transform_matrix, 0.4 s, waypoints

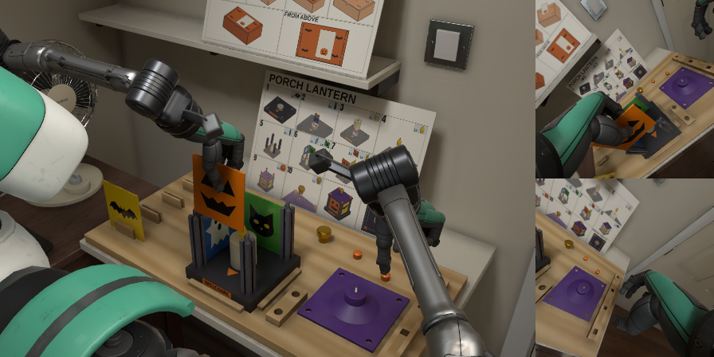R 493 -292 1045, 0 0 -100, 100 -6 0, 40, tips 15 19 124, 24 74 126, 7 74 125, -10 40 66, -21 40 59. L 444 -3 1094, 3 3 -100, -99 15 -2, 0, tips 15 -39 124, 21 -54 125, 4 -51 125, -12 -49 121, -27 -49 109. Base. Camera -119 -508 1556, 69 51 -52, 59 -81 0
right matrix: 0.055 0.998 -0.001 0.493 0.998 -0.055 0.004 -0.292 0.004 -0.001 -1.000 1.045; gripper: 0.040; thumb: 0.015 0.019 0.124; index: 0.024 0.074 0.126; middle: 0.007 0.074 0.125; ring: -0.010 0.040 0.066; little: -0.021 0.040 0.059
left matrix: -0.144 -0.989 0.026 0.444 -0.989 0.145 0.030 -0.003 -0.034 -0.021 -0.999 1.094; gripper: 0.000; thumb: 0.015 -0.039 0.124; index: 0.021 -0.054 0.125; middle: 0.004 -0.051 0.125; ring: -0.012 -0.049 0.121; little: -0.027 -0.049 0.109
base: 0.000 0.000 0.000

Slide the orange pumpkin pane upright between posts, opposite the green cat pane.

right thumb: 0.015 0.020 0.124
left matrix: -0.201 -0.978 0.050 0.445 -0.978 0.203 0.043 -0.003 -0.052 -0.040 -0.998 1.087; thumb: 0.014 -0.045 0.122; index: 0.020 -0.050 0.124; middle: 0.004 -0.049 0.124
